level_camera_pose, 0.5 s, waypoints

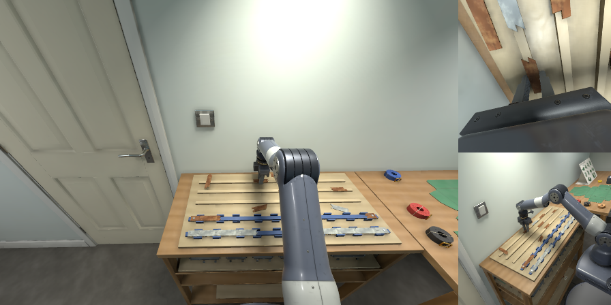R 166 640 626, 0 100 0, 2 0 -100, 23. Base. Camera 674, 0 59 81, 100 0 0
R542660407500600500502500400023 B500500500

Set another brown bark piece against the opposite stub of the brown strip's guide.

R543656406500600500502500400017
